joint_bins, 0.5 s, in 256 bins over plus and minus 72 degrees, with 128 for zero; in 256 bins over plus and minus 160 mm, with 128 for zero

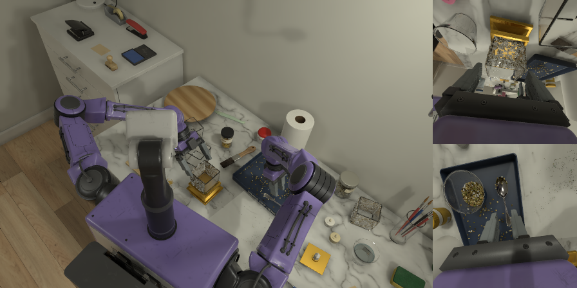R joints 118 3 33 80 -29 -77 -8, 538 -128 850, -6 -28 -96, -98 20 0, 28. L joints 108 67 58 115 -35 -62 -53, 429 162 898, -9 -63 -77, 99 -14 0, 94. Torso joints 714. Base. Camera -202 -275 1954, 55 32 -77, 55 -83 5

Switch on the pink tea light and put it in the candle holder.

128 128 128 128 128 128 128 77 127 132 133 128 130 121 130 255 128 128 128 128
